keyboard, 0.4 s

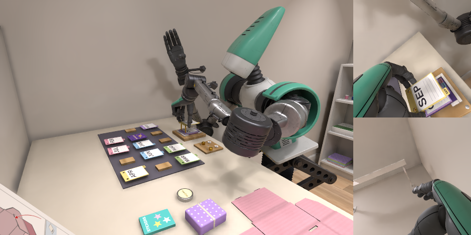R 1 -31 942, -15 -39 -91, -26 -87 42, 96, tips 15 -12 123, 21 106 124, 4 106 125, -13 107 122, -28 104 102. L 36 299 867, 1 100 2, 46 1 -89, 53, tips 15 -12 125, 24 -80 126, 6 -80 125, -10 -41 61, -21 -40 55. Base. Camera 362, 0 31 95, 100 1 0

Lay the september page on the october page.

L> d1 f25 x15
